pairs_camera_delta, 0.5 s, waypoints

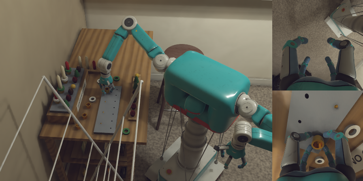R -192 -4 1868, 0 72 69, -92 -27 29, 43, tips 0 -28 123, 28 0 123, 0 28 123, -28 0 123. L 436 323 1297, 1 72 70, -74 -46 49, 70, tips 0 42 123, 41 0 123, 0 -41 123, -42 0 123. Base. Camera 2100, 0 -72 -70

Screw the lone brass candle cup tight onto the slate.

R: position x=+0 y=-1 z=+0 rotation rx=-0.1 ry=-49.1 rz=-47.1 grip=+1 thumb thumb_x=+0 thumb_y=+1 thumb_z=+0 index index_x=+0 index_y=+0 index_z=+1 middle middle_x=+0 middle_y=-1 middle_z=+0 ring ring_x=+0 ring_y=+0 ring_z=+0 | L: position x=+0 y=+0 z=+0 grip=+1 thumb thumb_x=+0 thumb_y=+0 thumb_z=+0 index index_x=+1 index_y=+0 index_z=+0 middle middle_x=+0 middle_y=-1 middle_z=+0 ring ring_x=-1 ring_y=+0 ring_z=+0 | base forward=+0 left=+0 turn_left=+0.0
